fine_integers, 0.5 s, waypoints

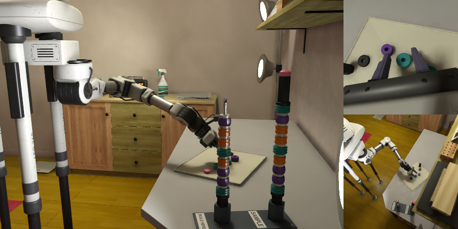R 816 121 62, 74 -4 -67, -5 -100 0, 46. Base. Camera 583 -1172 499, 0 98 -21, 100 -1 -1
81650,12095,6219,28525,-757,12624,4592,0,0,0

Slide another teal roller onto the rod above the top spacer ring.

81683,12007,2695,28527,-752,12621,4592,0,15,1
